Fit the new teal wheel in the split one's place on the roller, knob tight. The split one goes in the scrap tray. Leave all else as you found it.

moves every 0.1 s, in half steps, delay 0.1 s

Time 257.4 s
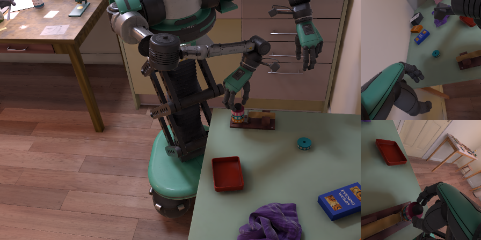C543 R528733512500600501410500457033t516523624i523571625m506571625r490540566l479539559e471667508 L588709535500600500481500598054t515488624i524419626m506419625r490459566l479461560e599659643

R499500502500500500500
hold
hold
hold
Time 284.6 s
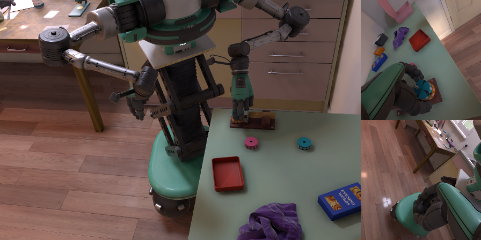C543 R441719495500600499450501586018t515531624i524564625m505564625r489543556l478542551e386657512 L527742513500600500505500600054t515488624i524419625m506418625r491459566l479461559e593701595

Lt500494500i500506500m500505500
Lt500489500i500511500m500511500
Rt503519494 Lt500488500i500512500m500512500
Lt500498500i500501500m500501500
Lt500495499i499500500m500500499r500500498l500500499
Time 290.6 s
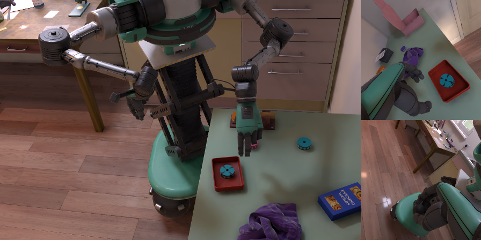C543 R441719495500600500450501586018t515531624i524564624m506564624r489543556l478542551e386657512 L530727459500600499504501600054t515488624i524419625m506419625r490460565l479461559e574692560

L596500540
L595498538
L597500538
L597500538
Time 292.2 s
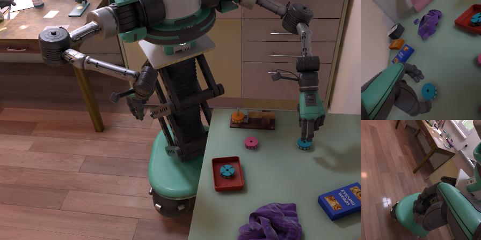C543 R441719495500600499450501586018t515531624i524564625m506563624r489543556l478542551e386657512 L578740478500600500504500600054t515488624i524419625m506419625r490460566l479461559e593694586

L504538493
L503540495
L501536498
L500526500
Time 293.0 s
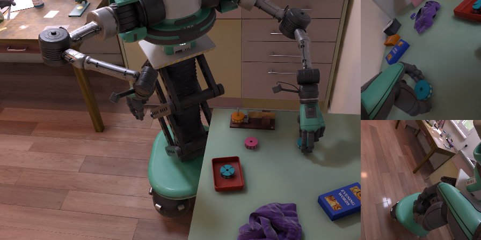C543 R441719495500600499450501586018t515531624i524564625m506563624r489543556l478542551e386657512 L578750477500600500504500600054t515488624i524419625m506419625r490460566l479461559e591698585

Lt500494500i500506500m500506500
Lt500489500i500511500m500511500
Lt500488500i500512500m500512500
Lt500496500i499502500m500502500
Lt501491498i499502499m500502498r500500498l500499498
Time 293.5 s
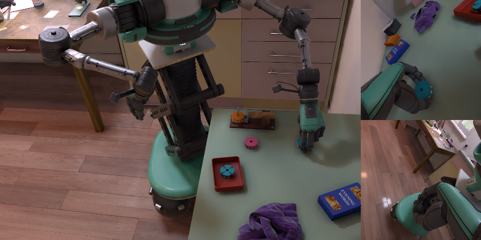C543 R441719495500600499450501586018t515531624i524564625m506563624r489543556l478542551e386657512 L578750477500600500504500600039t515481625i524427626m506426626r490460566l479461559e591698585

Lt501483496i499504498m500505497r500500497l501500497
L500488500i499506498m500507497l501500497
L500466500t501485497i499509499m500510498r500500497l501500497
L500440500r500500497
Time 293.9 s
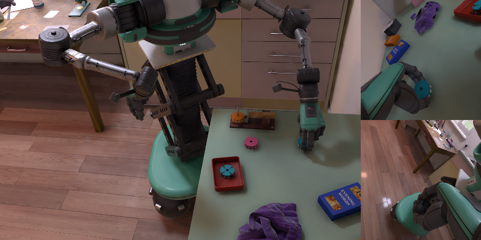C543 R441719495500600500450501586018t515531624i524564625m506563624r489543556l478542551e386657512 L578747477500600500504500600036t515478624i523427625m506426625r491460563l479461556e592697585

L501418502l500500498
L497404503t501484497r500500497l500500498
L489402507e515462496
L472412520
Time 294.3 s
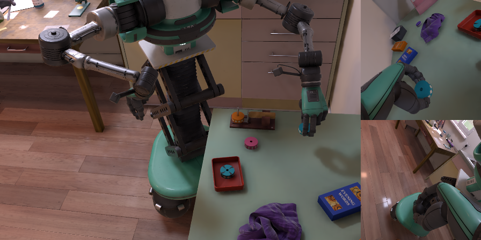C543 R441719495500600499450501586018t515531624i524564625m506563624r489543556l478542551e386657512 L577728477500600499504501600036t515479624i524428625m507427625r491460559l479461553e594691585

L448434537r499499498l500499498
L429460550
Rt501519493 L418482557
L414498559r500499499l500499499
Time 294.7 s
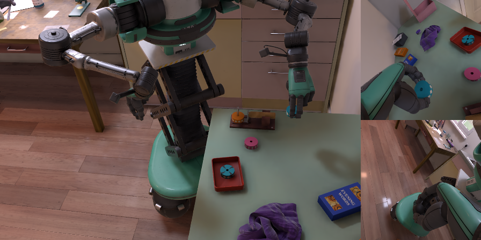C543 R441719495500600499450501586018t515531623i524564625m506563624r489543556l478542551e386657512 L561718489500600499504501600036t515479624i524428625m507427625r490459557l479460551e597689589

L414502559
L414502559
L414500559r500498499l500499500
L416500558e496504495
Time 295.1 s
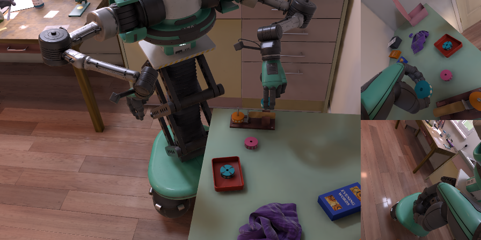C543 R441719495500600500450501586018t515531623i524564625m506564624r489543556l478542551e386657512 L545718500500600499504501600036t515479624i524428625m507427625r490458556l478459551e597691591

L418500557
L428500549
L445500536
L468500521
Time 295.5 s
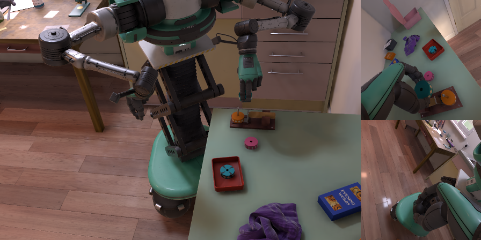C543 R441719495500600499450501586018t515531623i524564625m506564624r489543556l478542551e386657512 L529718511500600500504500600036t515479624i524428625m507427625r490457556l478458551e595693588

L486500510
hold
hold
hold
L495524505
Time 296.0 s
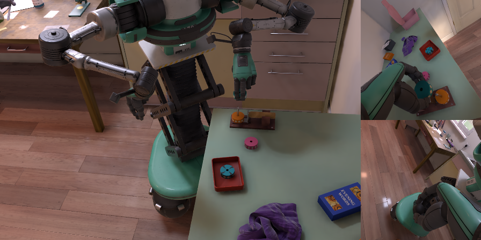C543 R441719495500600499450501586018t515531623i524564625m506564624r489543556l478542551e386657512 L528718511500600500505500600036t515479624i524428625m507427625r490457556l478458551e595693587

L490548509
L490554509
L495546505
L499528502
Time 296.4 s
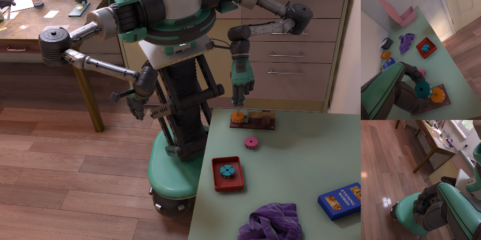C543 R441719495500600499450501586018t515531623i524564625m506564624r489543556l478542551e386657512 L527727513500600500505500600036t515479624i524428625m507427625r490457556l478458551e594697590

hold
hold
hold
L500500500
L500506500
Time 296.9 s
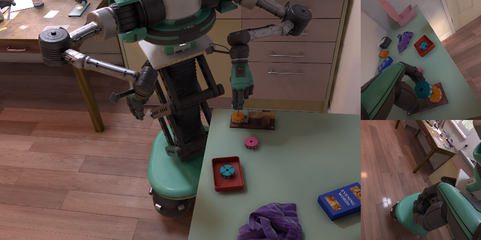C543 R441719495500600499450501586018t515531623i524564625m506564624r489543556l478542551e386657512 L527730513500600500505500600036t515479624i524428625m507427625r490457556l478458551e594698591

L500510500t500484496i500507498
L500510500
L500510500
L500510500
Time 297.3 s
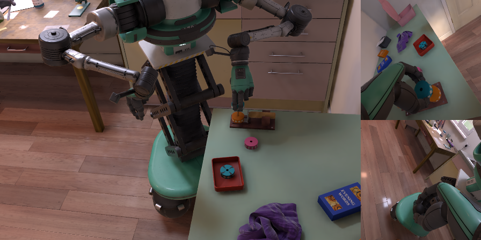C543 R441719495500600499450501586018t515531623i524564625m506564624r489543556l478542551e386657512 L527733513500600500505500600036t514479624i524428625m507427625r490457556l478458551e594698591

L498510501
L498510501
L500510500
L500510500
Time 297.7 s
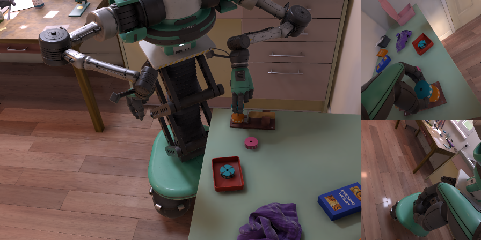C543 R441719495500600499450501586018t515531623i524564625m506564624r489543556l478542551e386657512 L527735513500600500505500600036t514479624i524428625m507427625r490457556l478458551e593699592

L500510500
L500510500
L500510500
L500510500t502483496
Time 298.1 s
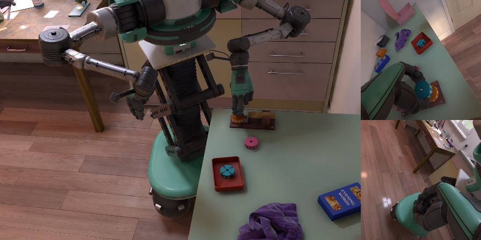C543 R441719495500600499450501586018t515531623i524564625m506564624r489543556l478542551e386657512 L526737513500600500505500600036t514479624i524428625m507427625r490457556l478458551e593700593

L500510500
L500510500
L501510502
L501512502
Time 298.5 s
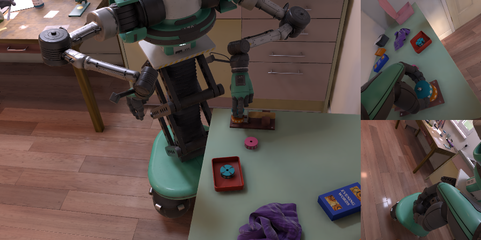C543 R441719495500600499450501586018t515531623i524564625m506564624r489543556l478542551e386657512 L527739513500600500505500600036t515479624i524428625m507427625r490457556l478458551e593701593

L500512500
L500510500
L498506501
hold
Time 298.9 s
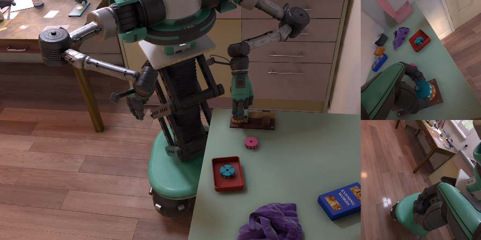C543 R441719495500600499450501586018t515531623i524564625m506564624r489543556l478542551e386657512 L527742513500600500505500600036t515479624i524428625m507427625r490457556l478458551e593702594

L500500500
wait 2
L500498500500504500500t501492499i499503500m499504499e504492501
Lt499500500i500501500m500501500e506490500
Lt500501500i500499500m500499500
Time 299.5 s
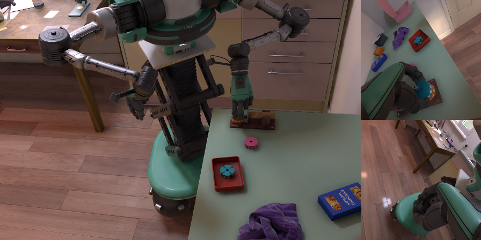C543 R441719495500600499450501586018t515531623i524564625m506564624r489543556l478542551e386657512 L526742513500600500506500600037t515479624i524428625m506426625r490457556l478458551e593701594

Lt500501500i500498500m501498500
L500500500500498500500t500501500i500497500m500498500
L500496500t500502500i500497500m500497500
L501478502500498500500t500507500i500494500m500494500r500502503l501502502
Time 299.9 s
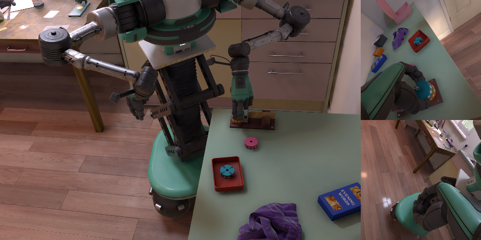C543 R441719495500600499450501586018t515531623i524564625m506564624r489543556l478542551e386657512 L527742513500600500506500600041t515481624i524425625m507424626r490457556l478458551e593701594

L501458502r500503504l501503503
L498448501i499496500r500502506l501502506
L499444498l500501505
L503442487
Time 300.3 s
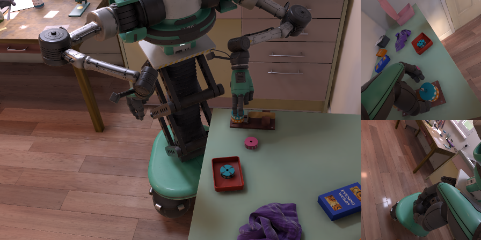C543 R441719495500600499450501586018t515531623i524564625m506564624r489543556l478542551e386657512 L526733513500600500505500600053t515487624i524420625m507419626r490460561l479461556e594698591

L508444469r500500502l500500502
L516464438r500500502l500500502
L522486413r500500502
L525504402r500500502e479492452
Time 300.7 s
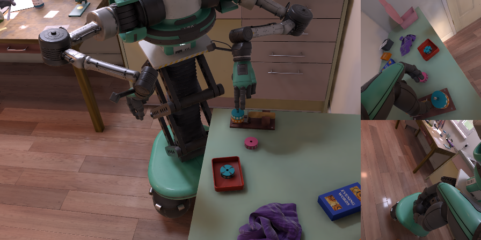C543 R441719495500600499450501586018t515531623i524564625m506564624r489543556l478542551e386657512 L529724503500600500505500600054t515488624i524419625m507418626r490460564l478461559e591695583

L523516402
L518542422
L514562446498500501500
L509564471
